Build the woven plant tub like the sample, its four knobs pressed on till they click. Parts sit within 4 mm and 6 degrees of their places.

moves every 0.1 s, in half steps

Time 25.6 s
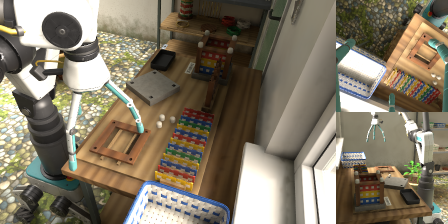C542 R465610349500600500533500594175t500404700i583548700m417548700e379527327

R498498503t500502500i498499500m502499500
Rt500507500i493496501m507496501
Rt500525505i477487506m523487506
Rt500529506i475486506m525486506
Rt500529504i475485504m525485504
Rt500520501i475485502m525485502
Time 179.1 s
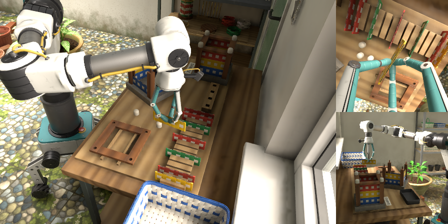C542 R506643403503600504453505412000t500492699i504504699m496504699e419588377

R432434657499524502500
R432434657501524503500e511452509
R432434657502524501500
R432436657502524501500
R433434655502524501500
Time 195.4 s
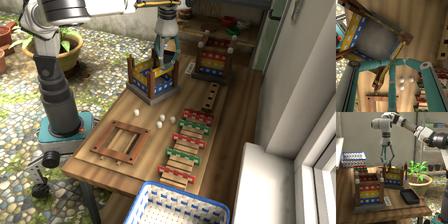C542 R502639467498600502568503426000t500491699i504503699m496503699e443554400

R496580502
R497558501
R496532502
hold
hold
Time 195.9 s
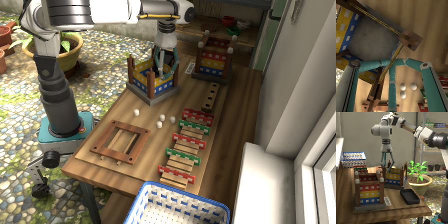C542 R502649467499600502568503426000t500492699i504503699m496503699e445557400

hold
hold
R499498502t500507497i492495496m508495496
Rt500501500i500500501m500500501
Rt500499500i501500500m499500500
Rt500498500i501500500m499500500
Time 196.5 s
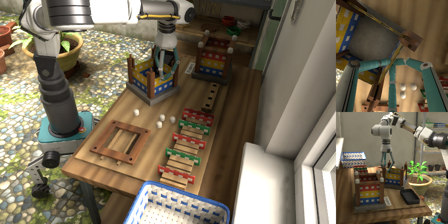C542 R502649467499600502568503426003t500490700i505505700m494505700e445557400

Rt500498499i502500499m498500499
Rt500498500i502501500m498501500
Rt500497500i503502500m497502500
Rt500499500i502501500m498501500
R497490501i502501500m498501500
R497476501i502501500m498501500
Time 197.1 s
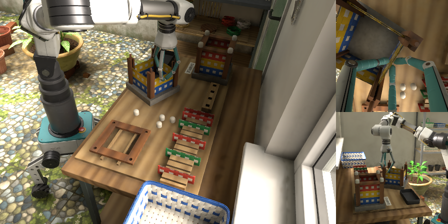C542 R502649467499600502568503426010t500487699i509506699m491506699e445557400

R497458501500502500500
R500438500i502500500m498500500
R512440488500512500500
R530460469498530499500
R555492442498552499500
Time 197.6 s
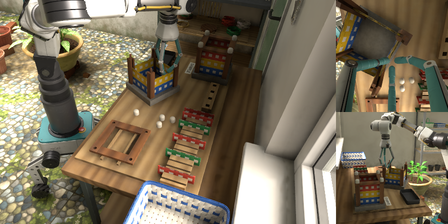C542 R504640465499600503563503423013t500487699i511506699m489506699e443554400

R579524419497574501500e513520498
R595544403497588501500
R605556395497596501500
R606558393496596500500
R601554397497592498500
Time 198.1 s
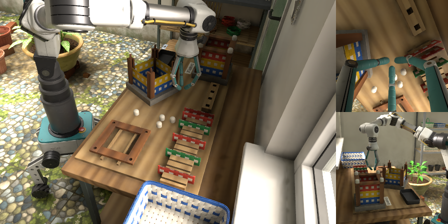C542 R523648447499600502512502401013t500487699i511506699m489506699e447558401

R587548410497580498500
R570538425498566496500
R547530449498546496500
R526524471
R509518489498512499500
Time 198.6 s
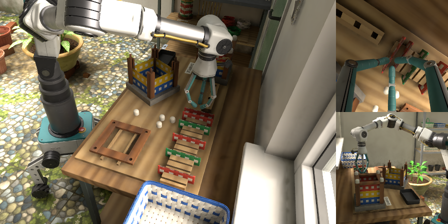C542 R537656433500600501469501405013t500487699i511506699m489506699e453561404

R501510498
hold
hold
hold
R497508501507500497500
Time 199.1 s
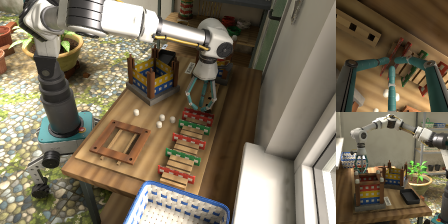C542 R537658432500600500468500405013t500487699i511506699m489506699e454561405

R498520499510500494500
R497528498
R496532500507500497500
R496528502
R496526502
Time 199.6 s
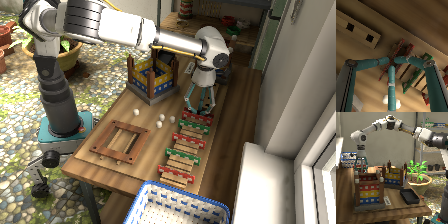C542 R537663432502600505468505406013t500487699i511506699m489506699e453565402

R497518501
hold
hold
hold
hold
Rt500504500i496498500m504498500
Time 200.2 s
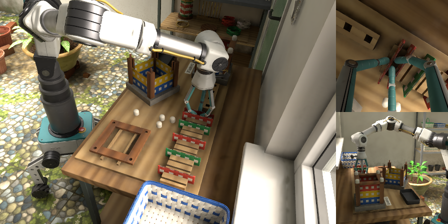C542 R537666432502600505468506406013t500487699i511506699m489506699e453566402

hold
Rt500504500m504498500
Rt500499500i496498500m504497500
Ri496497500m504497500
Ri501500500m505497500
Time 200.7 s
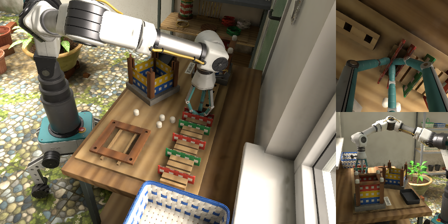C542 R537666432502600505468506406004t500488700i506504700m494504700e453566402

Rt500504499i497498498m504498498
Rt500509497i491495496m509494495
Rt500514495i484491493m515491492
Rt500514495i484490493m516490492
R496490502
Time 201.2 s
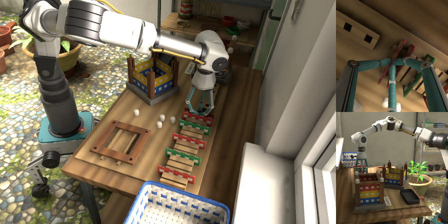C542 R537666432502600505468506406000t500491699i505503699m496503699e453566402

R496478502
R496464502
R497454501
R492446509500496500500e493496496
R480440521500490500500e488492493
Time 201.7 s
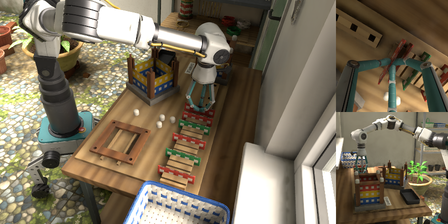C542 R537659433502600505468506405000t500491699i505503699m496503699e452564402

R459432541500480500500e480484490
R441420560498470499500
R424408580498460499500
R412398592497454501500
R404392599497450501500
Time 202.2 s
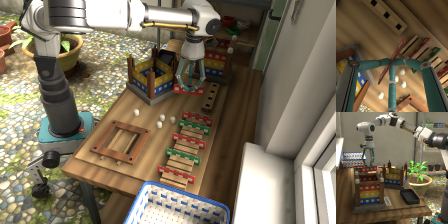C542 R525642446502600505491505401000t500491699i505503699m496503699e446558399

R402388602497448501500
R398392604497446501500
R394398607499444502500
R391416612499442502500e486466512
R385438618499438502500e495472516
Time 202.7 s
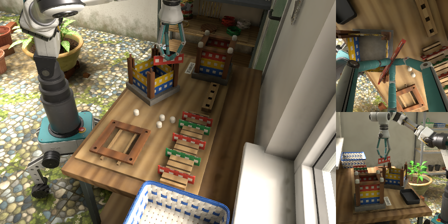C542 R504623466500600504528503404000t500491699i505503699m496503699e440548401

R384460620499436502500
R384478620499438502500
R393490609499444502500
R411496591501452503500
R435504566501466503500
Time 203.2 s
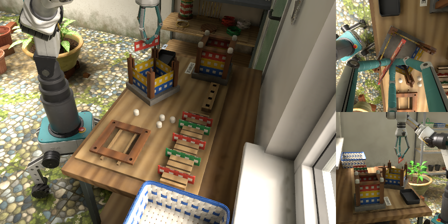C542 R483619487499600502563502422000t500491699i505503699m496503699e441541408

R461512537502480501500
R481514516
hold
hold
hold
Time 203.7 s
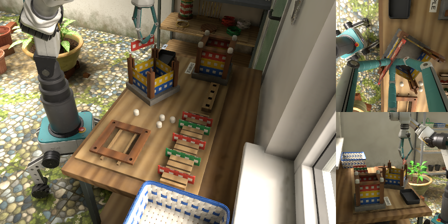C542 R480622490498600503567503426000t500491699i505503699m496503699e442540409

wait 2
R497500501
R497504501499502497500
R497508501
R499510502
R499510502
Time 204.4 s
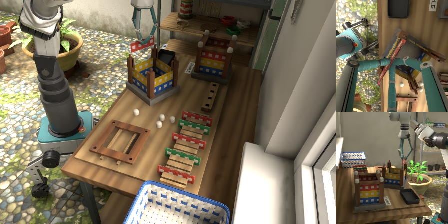C542 R480623490499600503567503426000t500491699i505503699m496503699e442541409

R499512502
R499512502
R496512502
R496512502
R496512502
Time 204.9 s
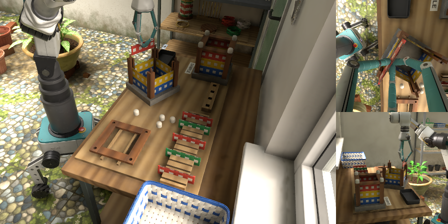C542 R480626490499600503567502426000t500491699i505503699m496503699e443541409

R497512501
R499512502
R499512502
R498512503
R496512502
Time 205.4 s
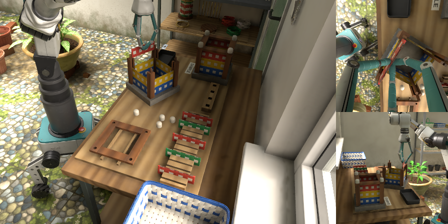C542 R480629490499600503567502426000t500491699i505503699m496503699e443542409

R497510501
R497508501
hold
hold
hold
hold
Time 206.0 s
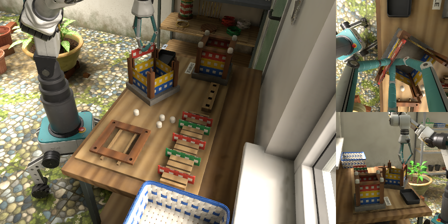C542 R480630490499600503567502426000t500491699i505503699m496503699e444542409

R499520502
R498540503
R496550502
R497544501
R497528501
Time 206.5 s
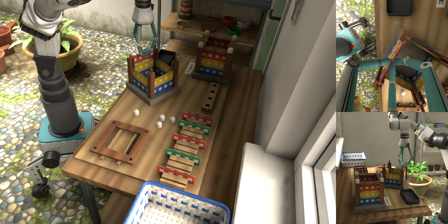C542 R480638490499600502567502426000t500491699i505503699m496503699e446544409

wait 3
Rt500509497i488493495m512493495
Rt500503499i496498498m504498498
Rt500499500i501500500m499500500
Rt500499500i501500500m499500500
Rt500498500i502500500m498501500
Rt500498500i502501500m498501500
hold
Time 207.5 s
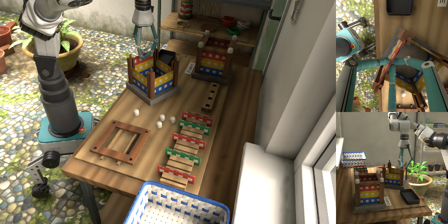C542 R480639490499600503567502426007t500488699i507505699m493505699e446545409

hold
R498494503i503501500m496502500
R498484503
R499470502e495504492
R502452497500502500500
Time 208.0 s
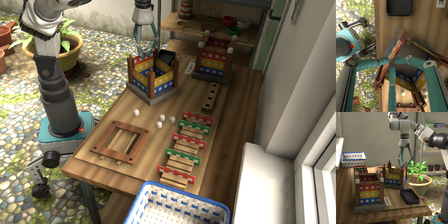C542 R481637490499600503567502426012t500487699i510506699m489507699e446544409

R508444486500506500500i501501500m499500500
R530454462499518502500t500500501i501501501
R553474434497532501500
R582494402497548501500
R600508380497558501500
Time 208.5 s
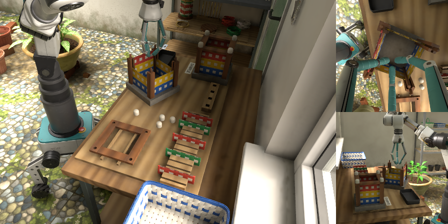C542 R490631480499600502552502415014t500487700i512507700m489507699e442546405

R609518369497562501500
R610530367498564499500e497548466
R609548369498562499500
R605562372497562498500
R604572373496560500500
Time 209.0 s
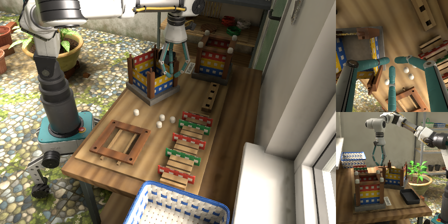C542 R512639454499600502512502401014t500487700i512507700m489507699e442554399

R602574377496560500500
R599572382497558498500
R593568388497554498500
R579558403497546498500
R563546421497538498500
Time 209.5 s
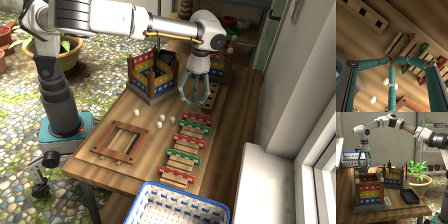C542 R531653431499600501475500403014t500487700i512507700m489507699e448560400

R541536450
R520526475499512497500
R505516491
hold
hold
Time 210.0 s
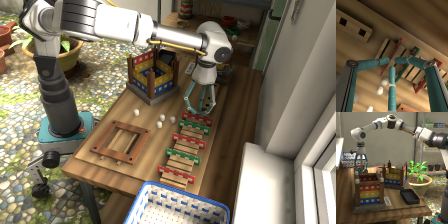C542 R535658426500600500468500405014t500487700i512507700m489507699e451563401

hold
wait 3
R497512501507502497500
R496528500510502494500
R494540499
R496540500507500497500
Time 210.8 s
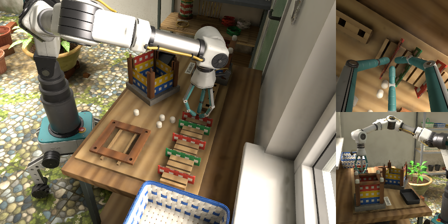C542 R535661426502600504467504406014t500487700i512507700m489507699e450565399

R496528502
hold
hold
hold
hold
Rt500506500i495497500m504498501
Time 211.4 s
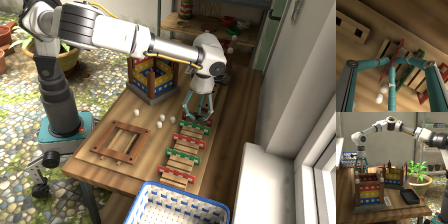C542 R535665427502600506467506406014t500487700i512507700m489507699e450567399

hold
Rt500506500i495497500m504497500
Rt500501499i499499499m506496499
hold
Rt500503499i498498499m502498499
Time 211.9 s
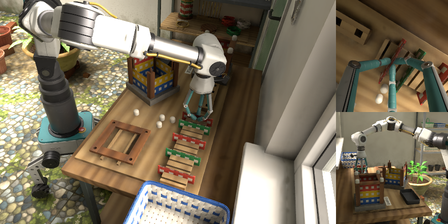C542 R535665427502600506467506406005t500490700i508505700m494504700e450567399

Rt500509497i492495497m506496497
Rt500514495i486491494m512492494
Rt500517493i482489492m517488491
Rt500516494i484489493
R497492501
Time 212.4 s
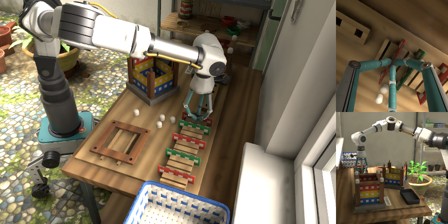C542 R535665427502600506467506406000t500492699i504504699m496504699e450567399

R497480501
R497466501
R497452501e497498498
R493444512500502500500
R484442530500506500500
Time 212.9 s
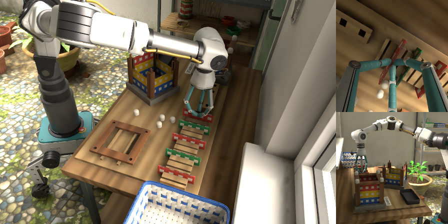C542 R535660427502600506467506406000t500492699i504504699m496504699e449566398

R469436556499512502500
R455426583499518502500
R444412606499524502500i485488492m515488492
R436404623499528502500
R431398631499530502500
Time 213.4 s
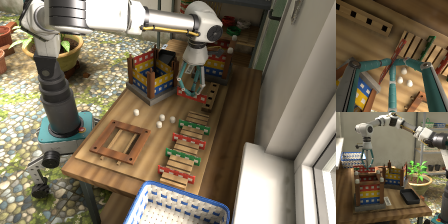C542 R527645442502600505456505410000t500492699i504504699m496504699e446557400

R429398635499530502500
R428396636499530502500e491432542
R428398636499530502500e495432548
R427408638499530502500e496434554
R425428637499532502500i486488493m514487493
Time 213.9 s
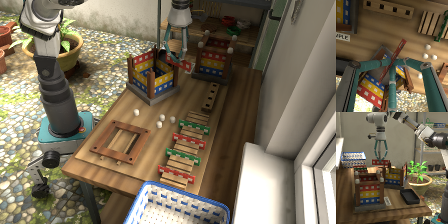C542 R514626468503600503438504421000t500492699i504504699m496504699e443542409

R430452628499530502500e507452555
R439474613499526502500e518476544
R455494583501518503500
R473508549502510501500
R487514522
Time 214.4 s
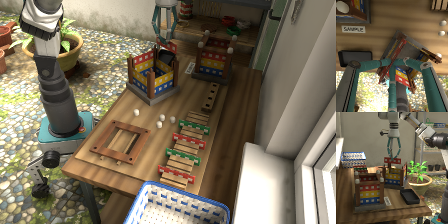C542 R503620489502600502426503432000t500492699i504504699m496504699e445535418

hold
hold
hold
hold
hold
R499500502498500503500e512510500
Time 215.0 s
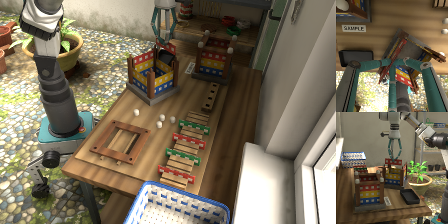C542 R502622489502600502426503433000t500492699i504504699m496504699e446535418

R500504504497500505500e520516502
R500508504e523522500
R498510503e521524496
R497510501e514520492
R497510501
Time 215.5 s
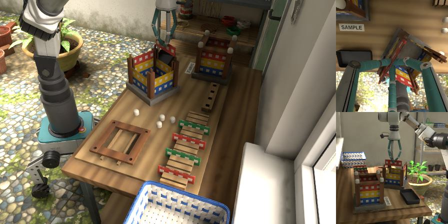C542 R502624490500600501426501433000t500492699i504504699m496504699e449538418

R497510501
R499512502
R498512503
R496512502
R496512502
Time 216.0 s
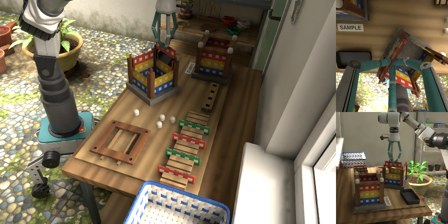C542 R503627490500600501426501433000t500492699i504504699m496504699e450539418

R497510501
R497512501
R497512501t499516494i487488493m513487493
R496512502
R498510503
